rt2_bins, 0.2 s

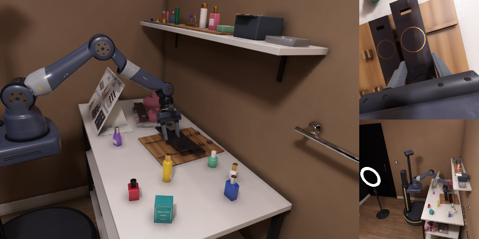R 624 -248 61, -3 -41 -91, -100 6 1, 55. Base. Camera 8 -1103 605, 56 73 -40, 81 -58 7

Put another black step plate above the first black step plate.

0 129 132 133 128 128 140 148 128 128 128
